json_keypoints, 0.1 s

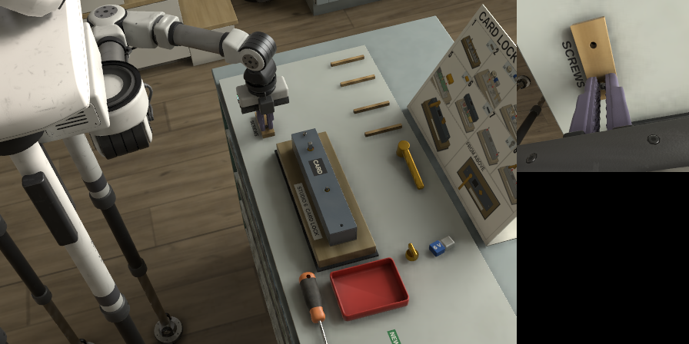R 543 156 888, -1 0 -100, 100 0 -1, 8. Base. Camera 374 -911 2013, 8 64 -77, 97 -24 -10
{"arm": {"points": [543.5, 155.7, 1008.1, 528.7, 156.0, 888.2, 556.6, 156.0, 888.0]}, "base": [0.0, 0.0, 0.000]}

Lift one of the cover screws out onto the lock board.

{"arm": {"points": [543.5, 155.5, 1008.0, 521.7, 156.0, 888.2, 563.6, 156.0, 887.9]}, "base": [-0.1, -0.1, 0.000]}
